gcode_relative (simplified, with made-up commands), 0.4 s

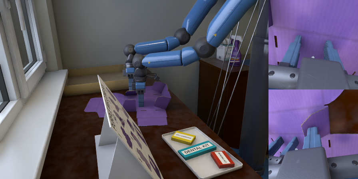R 598 -80 52, 2 29 -96, -5 -96 -29, 0. L 550 36 15, 1 0 -100, -5 -100 0, 50. Base. Camera 596 1161 503, -1 -94 -34, -100 3 -5

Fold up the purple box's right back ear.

T1 G91 G1 X0.6 Y16.6 Z-25.3 A2.7 B0.0 C0.0 S0.0
T2 G91 G1 X0.0 Y0.0 Z0.0 A0.0 B0.0 C0.0 S50.3
M100 (base) 0.1 -0.1 0.0
